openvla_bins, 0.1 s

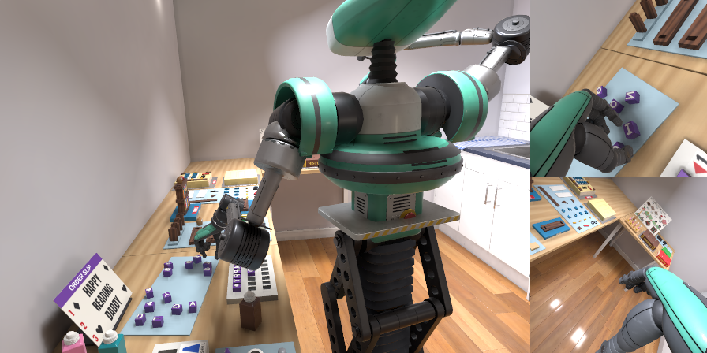R 384 -267 1257, 5 97 25, -30 -22 93, 96, tips 15 -12 123, 21 106 124, 4 106 125, -13 107 122, -28 104 102. L -188 271 1157, 5 97 25, 94 4 -35, 19, tips 15 -23 125, 15 -70 125, 6 -44 73, -10 -40 66, -22 -39 59. Base. Camera 606, -5 -97 -25

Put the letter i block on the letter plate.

128 128 128 128 128 128 255 128 128 128 128 128 128 128 128 128 128 128 128 128 128 128 125 130 130 128 130 128 48 128 128 128 128 128 128 128 128 128 128 128 128 128 128 128 128 128 128
